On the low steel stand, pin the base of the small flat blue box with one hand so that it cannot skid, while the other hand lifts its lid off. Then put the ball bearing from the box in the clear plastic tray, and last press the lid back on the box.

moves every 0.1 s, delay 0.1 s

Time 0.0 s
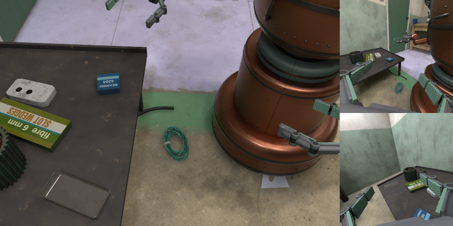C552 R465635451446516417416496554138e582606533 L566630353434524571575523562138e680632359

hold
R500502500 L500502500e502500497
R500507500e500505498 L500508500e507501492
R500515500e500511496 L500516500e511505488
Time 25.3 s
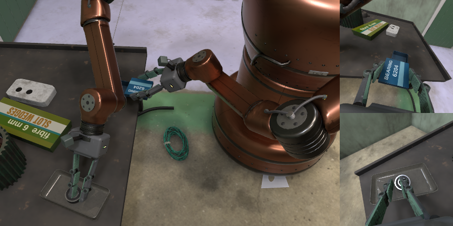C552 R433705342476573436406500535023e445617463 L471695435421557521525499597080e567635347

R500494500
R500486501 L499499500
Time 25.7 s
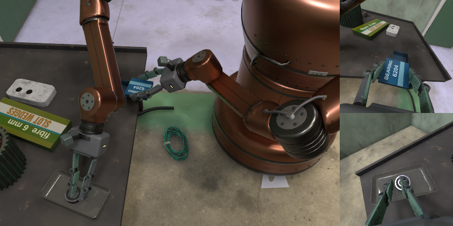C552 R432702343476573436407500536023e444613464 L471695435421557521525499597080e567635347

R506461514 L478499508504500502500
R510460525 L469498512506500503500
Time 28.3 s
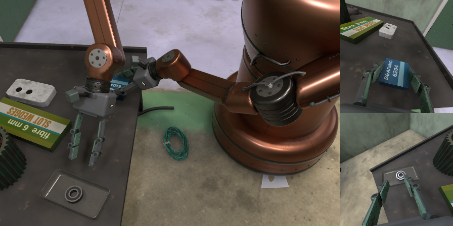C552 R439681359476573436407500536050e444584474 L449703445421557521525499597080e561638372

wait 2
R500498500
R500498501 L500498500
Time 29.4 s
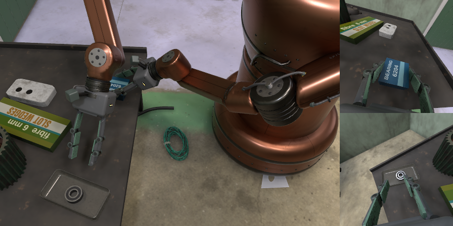C552 R439681359476573436407500535050e444583474 L449704445421557521525499597080e562640372

L501503500
hold
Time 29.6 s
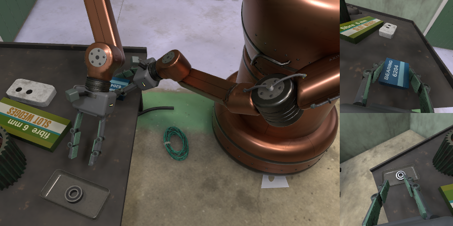C552 R439681359476573436407500536050e444583474 L449704445421557521525499597080e563641373

hold
hold
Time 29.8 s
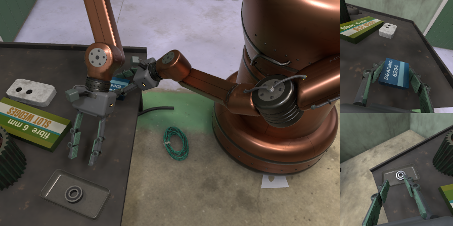C552 R439681359476573436407500535050e444583474 L449704445421557521525499597080e563642373

L500500500
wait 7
L500499500500500500512
hold
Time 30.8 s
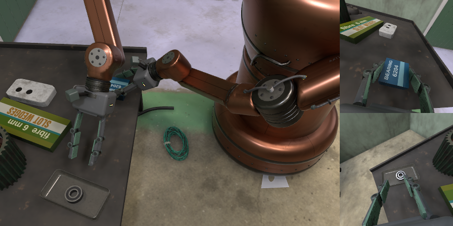C552 R439681359476573436407500536050e444583474 L449704445421557521525499597080e563642372

hold
hold
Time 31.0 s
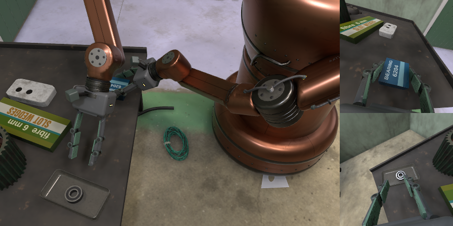C552 R439681359476573436407500536050e444583474 L449704445421557521525499597088e563641372

hold
hold
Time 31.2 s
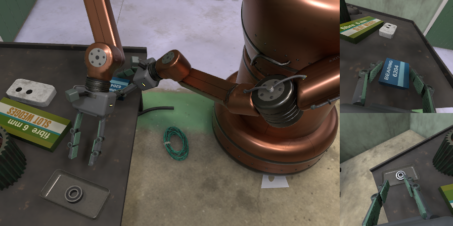C552 R439681359476573436407500536050e444583474 L449704445421557521525499597092e563641372

L501499500
L503495500
L505489499
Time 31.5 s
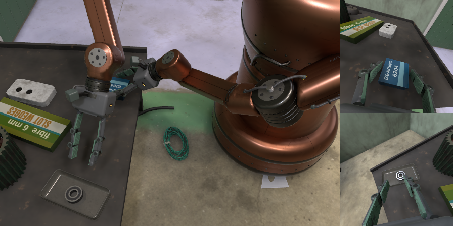C552 R439681359476573436407500536050e444583474 L449704445421557521525499597092e563641372

L509480498
L515472496
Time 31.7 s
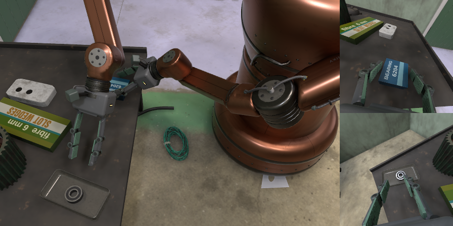C552 R439681359476573436407500535050e444583474 L450701445421557522525499597092e563640370

L523466493
L530462492
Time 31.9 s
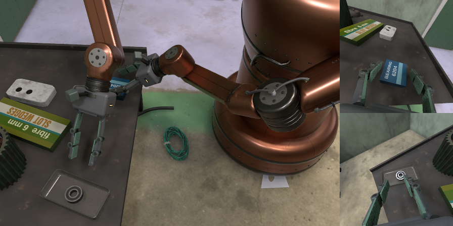C552 R439681359476573436407500535050e444583474 L452697444421557521525499597092e562639368

L532463491
L531467492
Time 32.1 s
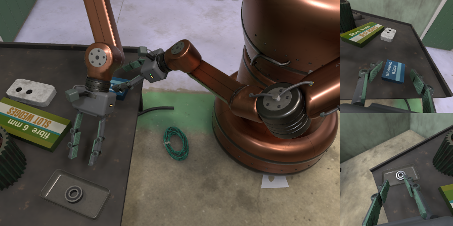C552 R439681359476573436407500535050e444583474 L457691443421557521525499597092e562637361

L524474494
L518482496
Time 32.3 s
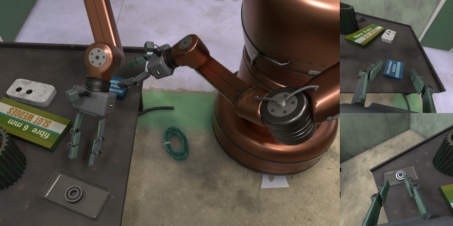C552 R439681359476573436407500535050e444583474 L463686441421557522525499597092e563634355

L510490497
L505495499
